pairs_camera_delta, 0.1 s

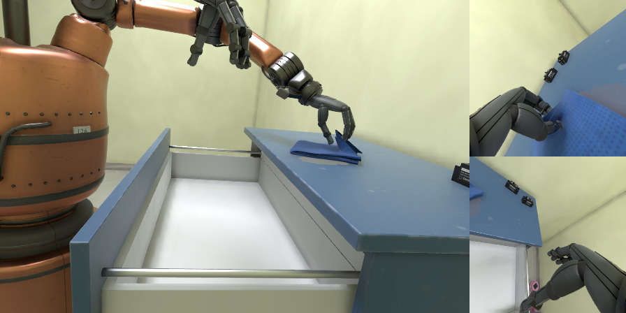R -26 -139 404, -10 97 23, 78 22 -58, 81, tips 13 -10 103, 18 89 104, 3 90 105, -11 90 102. L 243 -42 661, 15 99 6, -85 10 51, 14, tips 13 -23 104, 14 -50 105, 3 -49 105, -11 -47 102. Camera 330, 10 -97 -23

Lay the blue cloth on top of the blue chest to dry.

R: position x=+0 y=+0 z=+0 | L: position x=+0 y=-11 z=+41 rotation rx=+3.7 ry=-3.9 rz=+4.8 grip=-14 thumb thumb_x=+0 thumb_y=-36 thumb_z=-17 index index_x=+3 index_y=+19 index_z=-9 middle middle_x=+1 middle_y=+11 middle_z=-6 ring ring_x=+1 ring_y=+7 ring_z=-3
